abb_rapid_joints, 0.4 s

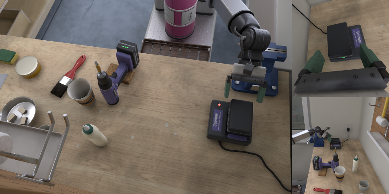R joints -25 103 135 165 -24 -54 -149, 831 345 1000, 81 0 -59, 0 -100 -1, 94. Camera 1217 180 1734, -40 -19 -90, -23 97 -10
MoveAbsJ [-24.8,103.0,135.0,164.9,-24.4,-54.2,-149.2], vmax, fine, tool0;
g_MoveTo 93.9;

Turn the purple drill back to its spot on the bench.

MoveAbsJ [-20.5,106.0,124.6,153.9,-17.1,-63.0,-141.3], vmax, fine, tool0;
g_MoveTo 94.0;
